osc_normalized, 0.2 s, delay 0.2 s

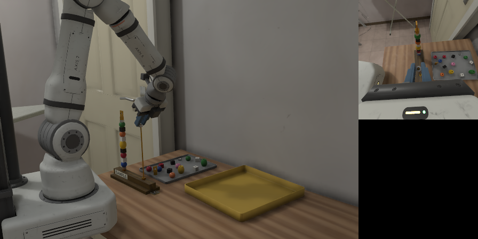R 373 206 254, -15 64 -75, 97 23 0, 14. Base. Camera -159 -1109 614, 45 86 -24, 88 -47 -3

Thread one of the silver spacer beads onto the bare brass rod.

[-0.002, -0.001, -0.167, 0.000, 0.000, 0.000, 0.80, 0.000, 0.000, 0.000]
